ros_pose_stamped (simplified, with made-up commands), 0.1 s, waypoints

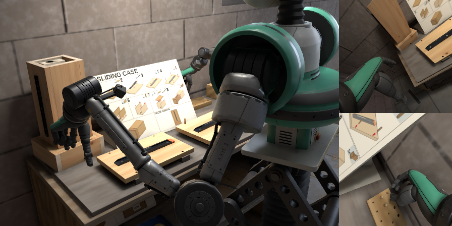R 621 -438 920, 0 1 -100, 95 32 0, 13, tips 15 33 124, 24 61 125, 7 61 125, -10 40 66, -22 39 59. L 397 401 1041, 0 0 -100, -97 26 0, 96, tips 15 12 123, 24 -105 124, 7 -106 126, -10 -40 66, -21 -39 59. Base. Camera -230 867 1454, 54 -75 -38, -82 -58 -3
right_pose: {position: {x: 0.6212, y: -0.4379, z: 0.9205}, orientation: {x: -0.585, y: -0.811, z: -0.003, w: 0.002}}
right_gripper: {position: 0.0130}
right_thumb: {thumb_x: 0.0150, thumb_y: 0.0328, thumb_z: 0.1241}
right_index: {index_x: 0.0237, index_y: 0.0609, index_z: 0.1250}
right_middle: {middle_x: 0.0067, middle_y: 0.0608, middle_z: 0.1250}
right_ring: {ring_x: -0.0097, ring_y: 0.0401, ring_z: 0.0659}
right_little: {little_x: -0.0216, little_y: 0.0387, little_z: 0.0593}
left_pose: {position: {x: 0.3973, y: 0.4009, z: 1.0411}, orientation: {x: -0.608, y: 0.794, z: -0.002, w: 0.000}}
left_gripper: {position: 0.0960}
left_thumb: {thumb_x: 0.0145, thumb_y: 0.0119, thumb_z: 0.1231}
left_index: {index_x: 0.0238, index_y: -0.1054, index_z: 0.1244}
left_middle: {middle_x: 0.0066, middle_y: -0.1060, middle_z: 0.1256}
left_ring: {ring_x: -0.0099, ring_y: -0.0400, ring_z: 0.0660}
left_little: {little_x: -0.0215, little_y: -0.0387, little_z: 0.0595}
base: {forward: 0.0000, left: 0.0000, turn_left: 0.000}

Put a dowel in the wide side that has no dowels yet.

right_pose: {position: {x: 0.6256, y: -0.4404, z: 0.8963}, orientation: {x: -0.585, y: -0.811, z: -0.001, w: -0.002}}
right_gripper: {position: 0.0129}
right_thumb: {thumb_x: 0.0150, thumb_y: 0.0327, thumb_z: 0.1241}
right_index: {index_x: 0.0245, index_y: 0.0612, index_z: 0.1251}
right_middle: {middle_x: 0.0067, middle_y: 0.0608, middle_z: 0.1249}
right_ring: {ring_x: -0.0097, ring_y: 0.0402, ring_z: 0.0655}
right_little: {little_x: -0.0213, little_y: 0.0386, little_z: 0.0591}
left_pose: {position: {x: 0.3972, y: 0.4003, z: 1.0413}, orientation: {x: -0.608, y: 0.794, z: -0.002, w: 0.000}}
left_thumb: {thumb_x: 0.0146, thumb_y: 0.0119, thumb_z: 0.1231}
left_index: {index_x: 0.0231, index_y: -0.1062, index_z: 0.1246}
left_middle: {middle_x: 0.0067, middle_y: -0.1062, middle_z: 0.1255}
left_little: {little_x: -0.0212, little_y: -0.0386, little_z: 0.0594}
base: {forward: -0.0001, left: -0.0004, turn_left: 0.000}
